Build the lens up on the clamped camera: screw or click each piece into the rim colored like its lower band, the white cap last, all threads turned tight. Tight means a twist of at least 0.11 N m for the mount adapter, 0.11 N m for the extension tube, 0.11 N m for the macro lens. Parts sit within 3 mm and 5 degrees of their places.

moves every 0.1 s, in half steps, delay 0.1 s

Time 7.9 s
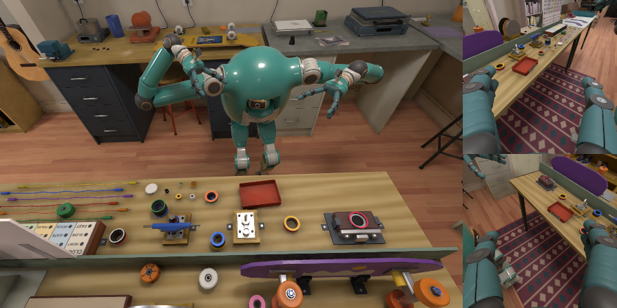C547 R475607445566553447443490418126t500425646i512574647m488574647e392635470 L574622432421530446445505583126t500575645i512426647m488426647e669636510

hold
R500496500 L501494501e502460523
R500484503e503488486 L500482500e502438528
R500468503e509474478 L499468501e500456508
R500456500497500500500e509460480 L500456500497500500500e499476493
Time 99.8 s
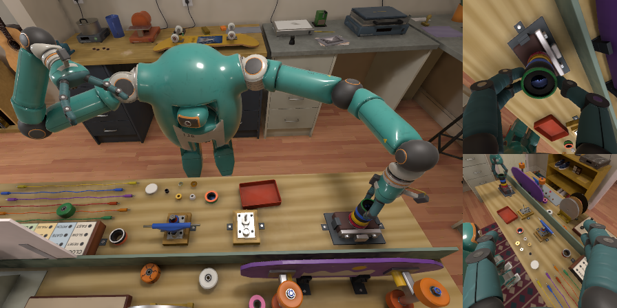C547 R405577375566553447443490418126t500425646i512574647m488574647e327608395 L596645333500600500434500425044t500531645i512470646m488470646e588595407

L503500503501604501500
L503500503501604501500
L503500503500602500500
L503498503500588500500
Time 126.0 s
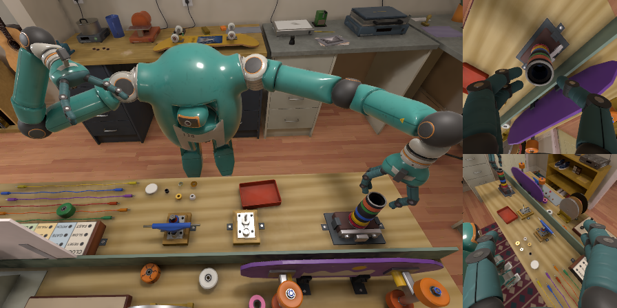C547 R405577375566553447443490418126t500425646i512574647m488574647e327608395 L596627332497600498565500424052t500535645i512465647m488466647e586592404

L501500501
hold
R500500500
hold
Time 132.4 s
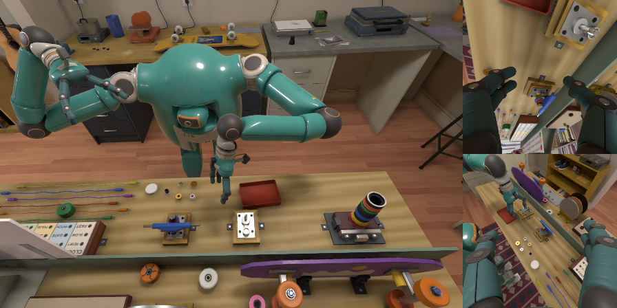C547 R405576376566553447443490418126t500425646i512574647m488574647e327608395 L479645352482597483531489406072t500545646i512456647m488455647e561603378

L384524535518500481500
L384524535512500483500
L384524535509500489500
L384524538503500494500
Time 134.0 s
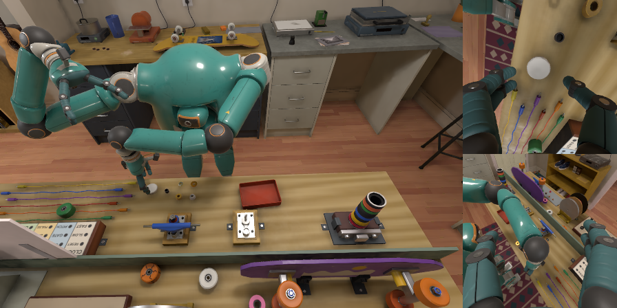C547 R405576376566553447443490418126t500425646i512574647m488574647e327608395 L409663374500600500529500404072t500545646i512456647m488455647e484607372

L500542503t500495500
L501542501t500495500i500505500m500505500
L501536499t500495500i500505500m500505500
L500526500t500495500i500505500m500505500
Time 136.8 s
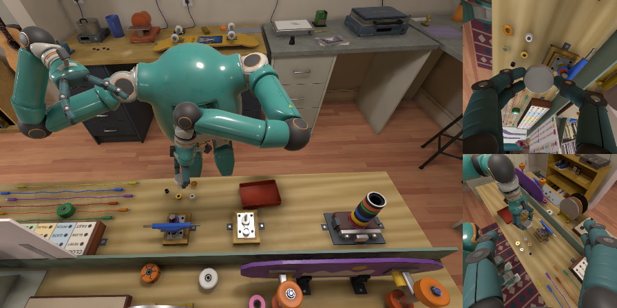C547 R405576376567553447443490418126t500425646i512574647m488574647e327608395 L456635357473595484533494406041t500529645i512471647m488471647e543602369

L621486471476496509500
L621494471483496497500
L618498471490496487500
L617498472502496479500
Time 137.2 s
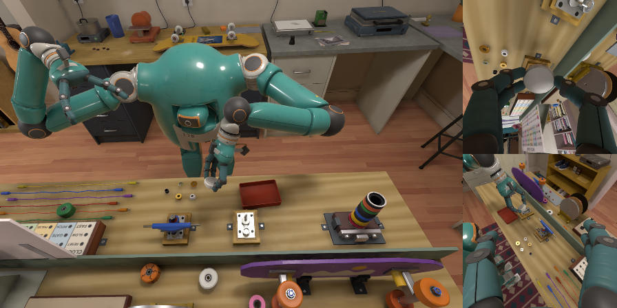C547 R405576376567553447443490418126t500425646i512574647m488574647e327608395 L482631350466588467535480409041t500529645i512471647m488471647e571603386

L618496471511496473500
L618492471519498471500
L618490474526500472500
L620488475528500477500
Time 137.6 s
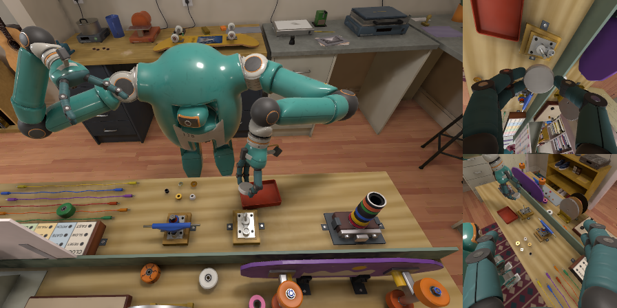C547 R405576376566553447443490418126t500425646i512574647m488574647e327608395 L508630344483595472533479408041t500529645i512471647m488471647e580596395

L620486475529498481500
L619484478526498487500
L618482479520500489500e512462519
L619484481513500493500e515460524
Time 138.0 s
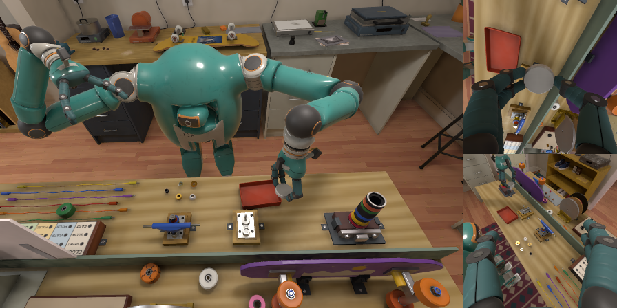C547 R405576376566553447443490418126t500425646i512574647m488574647e327608395 L535627339497600493532494405041t500529645i512471647m488471647e582591398

L619482481506500497500
L622482481
L622484481501500499500
L621486482
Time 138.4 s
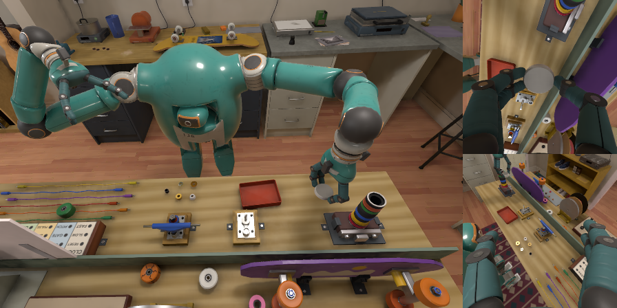C547 R405576376566553447443490418126t500425646i512574647m488574647e327608395 L561623335499600500532500405041t500529645i512471647m488471647e585585403

L615492482
L597502486
L570510489
L536508494
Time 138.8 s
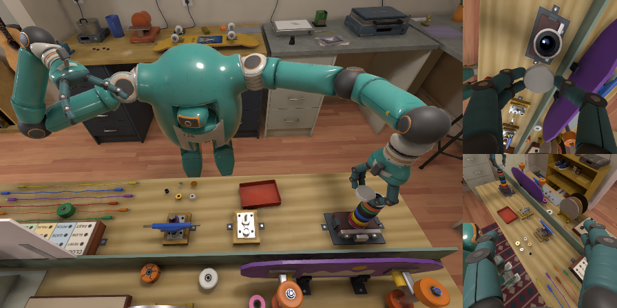C547 R405576376566553447443490418126t500425646i512574647m488574647e327608395 L586622331499600501532501405041t500529645i512471647m488471647e585584403

L511504498
hold
hold
L510504505
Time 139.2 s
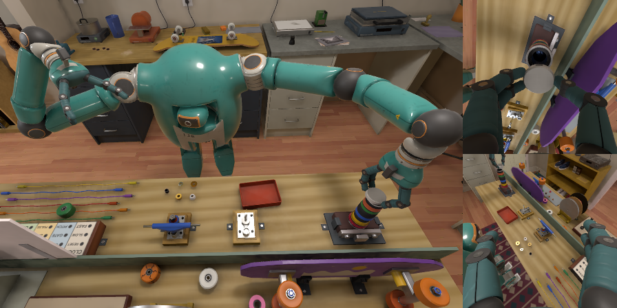C547 R405576376566553447443490418126t500425646i512574647m488574647e327608395 L591623331500600500532500405041t500529645i512471647m488471647e585584402

L521508508499500499500
L525514509
L521518508
L513520505
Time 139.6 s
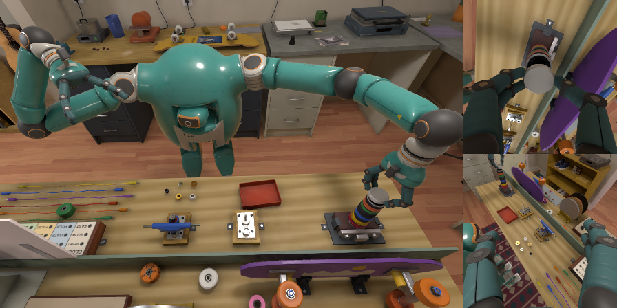C547 R405576376566553447443490418126t500425646i512574647m488574647e327608395 L594625332501600500532499405041t500529645i512471647m488471647e586585404

L504518502
L500518500
L500520500
L500514500
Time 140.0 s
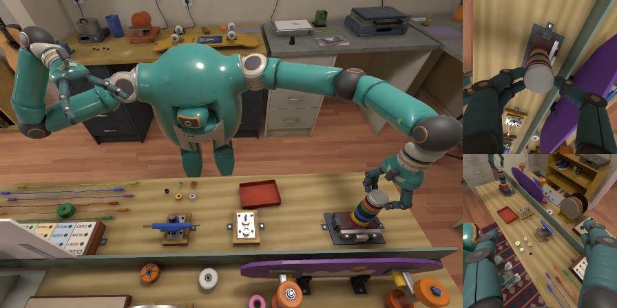C547 R405576376566553447443490418126t500425646i512574647m488574647e327608395 L596629332500600500532500405041t500529645i512471647m488471647e587586405

hold
hold
L499504499500502500500t500490497i500508498m500508498
L499502499t500497499i500503499m500503499
L499498499500502500500t500501500i500499500m500499500
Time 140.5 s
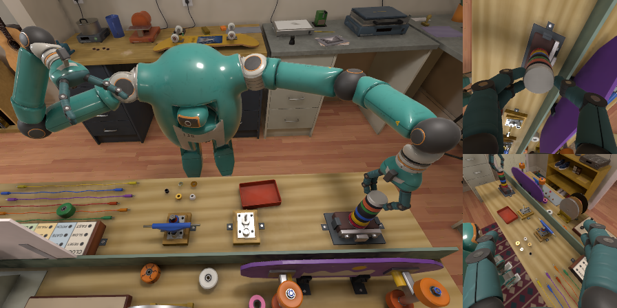C547 R405576376566553447443490418126t500425646i512574647m488574647e327608395 L596630333501600500531499405041t500529645i512471646m488471647e587587406

L499490499t500502500i500498500m500498500
L490466498t500503500i500497500m500497500
L476446495496500501500t500504500i500496500m500496500
L448452491480500499500t500512500i500489500m500489500
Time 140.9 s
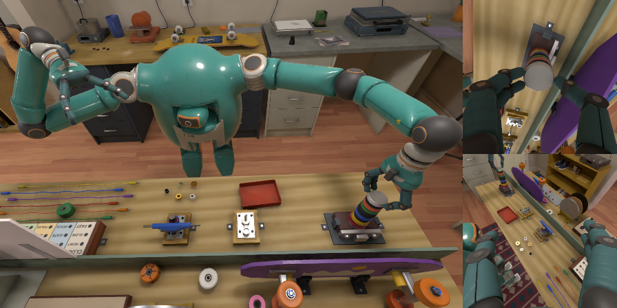C547 R405576376566553447443490418126t500425646i512574647m488574647e327608395 L595627332500600499531499405045t500531645i512469647m488469646e587585405

L420466488463500496500t500516500i500484500m500484500
L398474488458500499500
L384478485457500504500t500508500m500492500
L377482481466502510500
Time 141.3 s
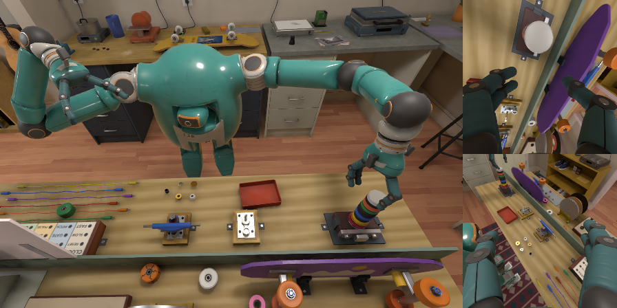C547 R405576376566553447443490418126t500425646i512574647m488574647e327608395 L579618330502597477530478407074t500546645i512455647m488455647e590583414

L378484478480502514500
L378486478478502515500e492504480
L379486479464504517500
L394486484463504516500
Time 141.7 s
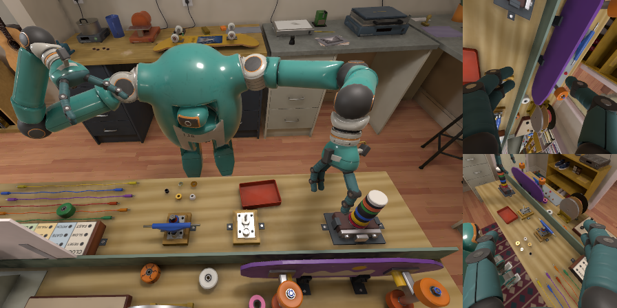C547 R405576375566553447443490418126t500425646i512574647m488574647e327608395 L552614325494590457532461414079t500549645i512452647m488452647e590583413

L417490488476502509500
L445494491487500504500
L476498495
hold
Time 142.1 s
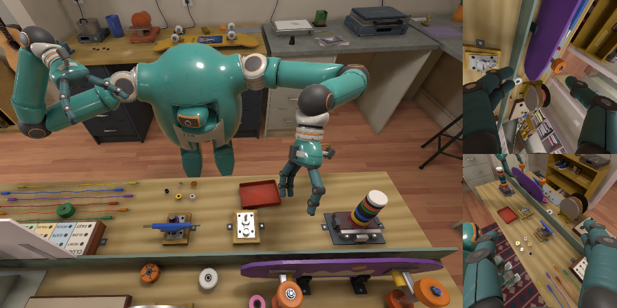C547 R405576376566553447443490418126t500425646i512574647m488574647e327608395 L533612322487579440534447422079t500549645i512452647m488452647e589585410

L503500500499500501500
hold
hold
hold
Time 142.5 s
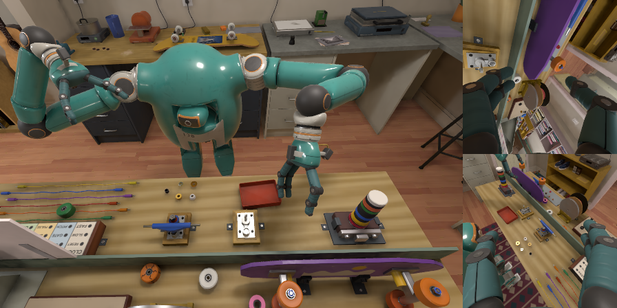C547 R405576376566553447443490418126t500425646i512574647m488574647e327608395 L533612322487579440535447423079t500549645i512452647m488452647e589586411

hold
hold
hold
hold
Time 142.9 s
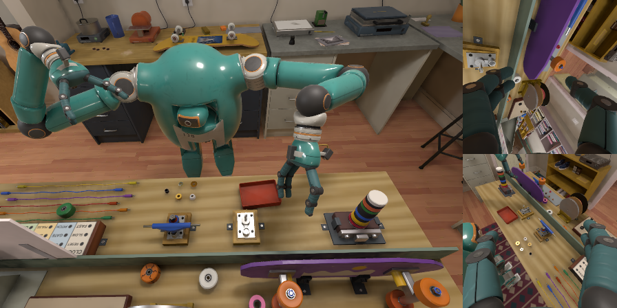C547 R405576376566553447443490418126t500425646i512574647m488574647e327608395 L533612322487579440534447423079t500549645i512452647m488452647e589586411

hold
hold
hold
hold
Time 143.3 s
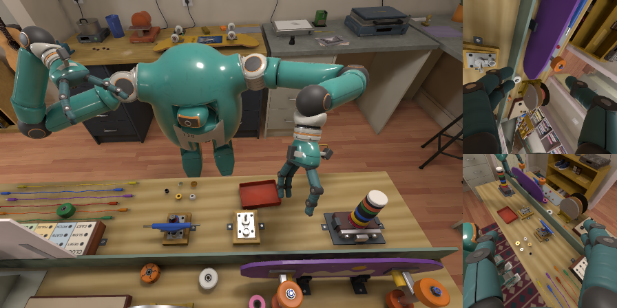C547 R405576376566553447443490418126t500425646i512574647m488574647e327608395 L533612322487579440534447423079t500549645i512452647m488452647e589586411

done
